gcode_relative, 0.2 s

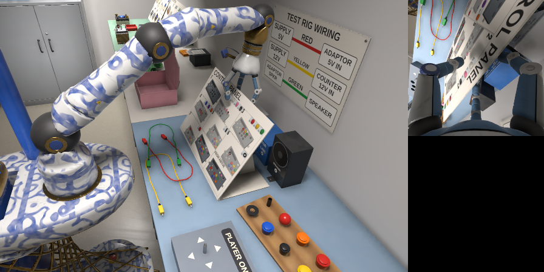R 604 80 245, -18 0 -98, 98 3 -18, 77, tips 0 -34 147, 46 26 146, -46 26 146. Base. Camera 228 -636 669, 28 75 -60, 95 -32 4

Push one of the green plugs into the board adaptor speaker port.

G91 G1 X0.0 Y0.0 Z0.0 A0.0 B0.0 C0.0 S39.5
M100 (thumb) 0.0 21.4 -1.0
M100 (index) -16.6 -9.5 1.1
M100 (middle) 16.6 -9.5 1.1
